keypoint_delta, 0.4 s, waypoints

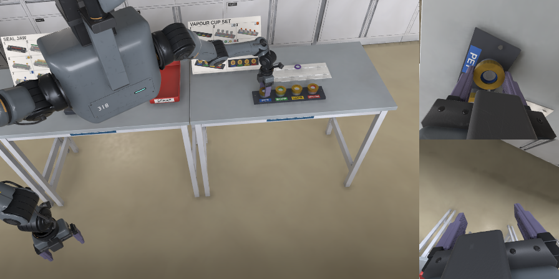R -536 1007 403, 0 100 0, -85 0 -53, 94. L 224 1216 1340, 0 100 0, -28 0 96, 56. Base. Camera 1265, -5 77 64, 100 6 0

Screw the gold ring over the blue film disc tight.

R500500499 L499500500503500516499500484 B500500500
